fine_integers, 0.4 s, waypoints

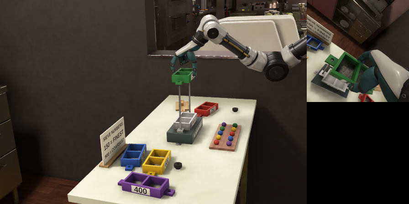R 565 -438 1041, 1 1 -100, 89 -46 0, 66, tips 14 6 124, 23 87 125, 6 87 125, -10 43 56, -22 42 51. Base. Camera 880 961 1375, -12 -94 -31, -99 14 -5
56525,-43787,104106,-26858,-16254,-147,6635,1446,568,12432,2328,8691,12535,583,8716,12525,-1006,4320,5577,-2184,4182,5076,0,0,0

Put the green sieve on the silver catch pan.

56535,-43781,103055,-26864,-16256,-152,5176,1546,4068,11832,2328,6791,12335,556,7170,12295,-1019,4348,5557,-2112,4101,5132,-3,13,-1
